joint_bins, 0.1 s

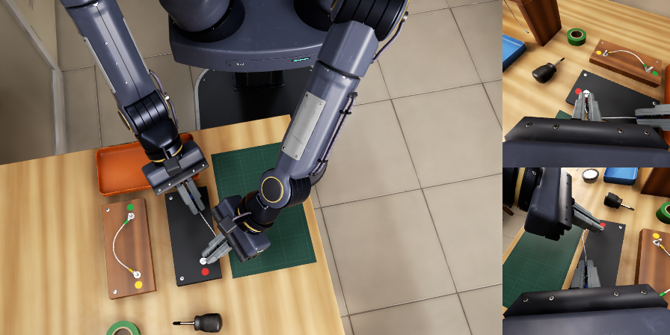R joints 6 33 -6 121 134 13 5, 504 -196 52, 58 29 -77, 44 -90 -1, 4. L joints -29 69 -9 72 56 22 90, 603 -174 44, 31 -63 -71, -90 -44 0, 4. Torso joints 492. Camera 785 -110 950, -36 3 -93, 10 100 0

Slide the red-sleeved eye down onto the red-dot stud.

128 128 128 128 128 128 128 1 129 129 129 127 128 128 127 1 128
